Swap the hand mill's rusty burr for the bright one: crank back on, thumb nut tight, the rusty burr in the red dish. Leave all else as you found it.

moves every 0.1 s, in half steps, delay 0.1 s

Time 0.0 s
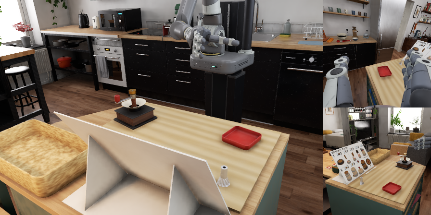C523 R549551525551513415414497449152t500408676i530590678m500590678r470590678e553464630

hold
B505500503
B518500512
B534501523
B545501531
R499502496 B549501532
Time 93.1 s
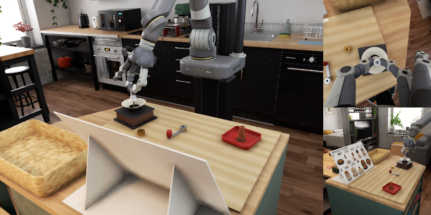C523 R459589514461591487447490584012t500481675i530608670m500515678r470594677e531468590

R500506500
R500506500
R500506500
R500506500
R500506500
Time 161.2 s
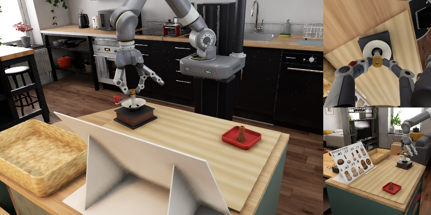C523 R459590514501600501592499540023t500476675i530626655m500522677r470625656e493481597

R500496502498594500500
R502496502498596502500
R502496500500596500500
R502496500500596500500
R502496500500596500500
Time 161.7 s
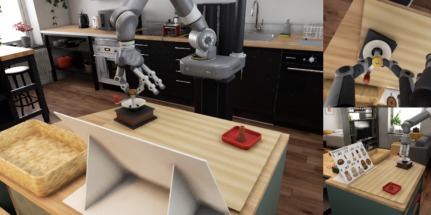C523 R458590514501600500588499453023t500476675i530626655m500522677r470625656e498478593

R502496500500596500500
R502496500500596500500e513494493
R502496500500596500500
R500498500500598500500
R502498500500596500500
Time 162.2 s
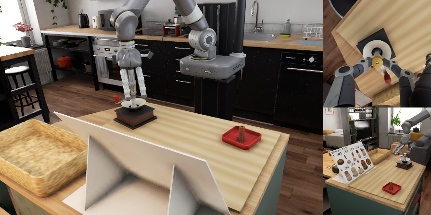C523 R458590514501600499515499401023t500476675i530626655m500522677r470625656e503477590

R502496500500596500500
R500498500500596500500
R502498500500596500500
R502498500500596500500
R500498498500596500500
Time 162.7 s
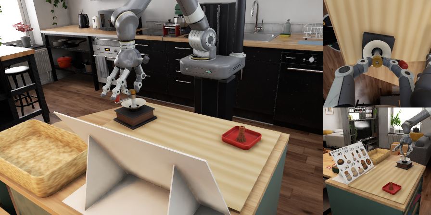C523 R459590514500600499436499423023t500476675i530626655m500522677r470625656e508475587

R500498498500596500500
R500498500500588500500
R500498500500580500500
R500498498500570500500
R500498498500562500500
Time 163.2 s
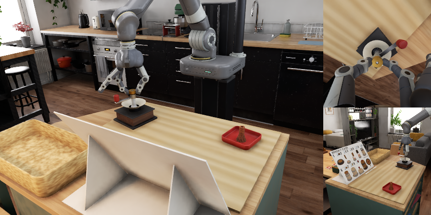C523 R459591514499600499400499501023t500476675i530626655m500522677r470625656e512475584

R500498500500552500500
R500498500500546500500
R500498498500542500500e500502498
R500498500500540500500
R500498500500534500500
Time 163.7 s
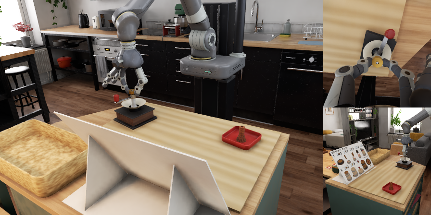C523 R459591514499600500416499554023t500476675i530626655m500522678r470625656e514475582

R500498500500528500500
R500498500500518500500
hold
hold
Rt500521492m500468486r500501499
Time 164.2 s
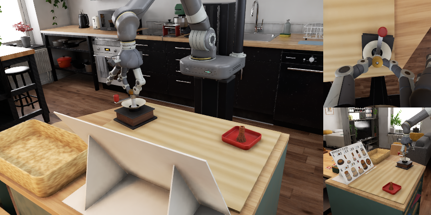C523 R459591514499600500428499569023t500476675i530626655m500522678r470625656e514475582

R500498500500500500500t500507498m500488497r500501500
Rt500499500m500501500
Rt500498500m500502500r500499501
Rt500497499m500503499r500499501
Rt500496499m500503499
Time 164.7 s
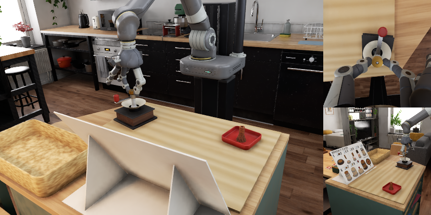C523 R459590514499600500427499569028t500474676i530626655m500525678r470625657e514475582

Rt500487500i500499501m500512500r500502498
Rm500510500r500500499
Rt500491500
Rt500496500i500499501m500503500r500501499
R500502502r500503497
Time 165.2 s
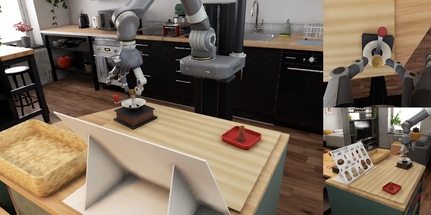C523 R459590514499600500428499569050t500462676i530625656m500536678r470621660e514475582

Rr500503497
R500502500r500504496
hold
hold
hold
R500478502498500500500t500496500m500505500
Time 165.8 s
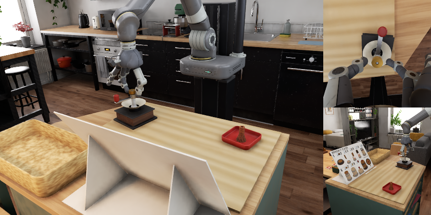C523 R459591514499600500428499569051t500462676i530625657m500536678r470621660e514475582

R500458502495498505500
R505448505486498511500m500504500
R508450509479496517500
R511450514476496521500
R514452518476496521500
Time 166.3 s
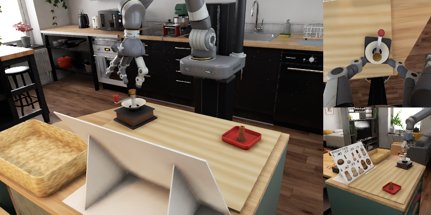C523 R459579515489599488426500567059t500458675i530625657m500540678r470621660e522470590

R518454521476496521500
R519456523476496521500
R519460525479496518500
R519468525483498516500
R516476519484498513500
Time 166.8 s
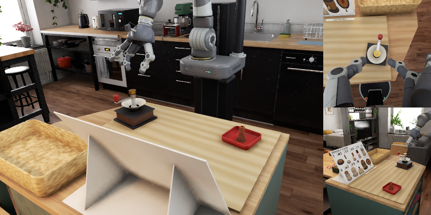C523 R464567520471590466424500565059t500458675i530625657m500540678r470621660e540463611

R513482516489498508500
R506490509495500505500
R500498502
hold
hold
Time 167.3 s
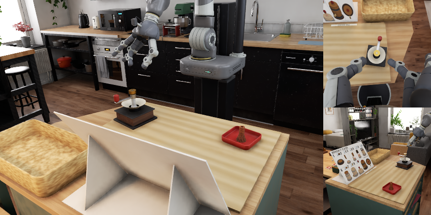C523 R466564523466585460423500564059t500458675i530625657m500540678r470621660e547463619

hold
hold
hold
hold
hold
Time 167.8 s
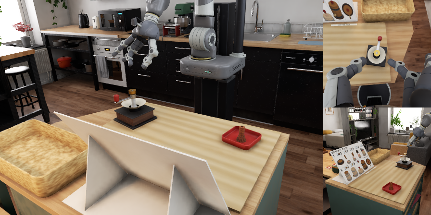C523 R466564523466585460423500564059t500458675i530625657m500540678r470621660e547463619

hold
hold
hold
hold
hold
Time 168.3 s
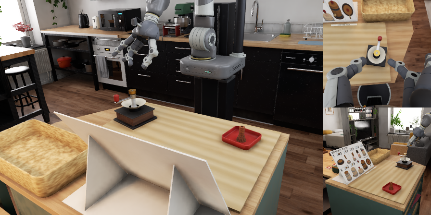C523 R466564523466585460423500564059t500458675i530625657m500540678r470621660e547463619

done
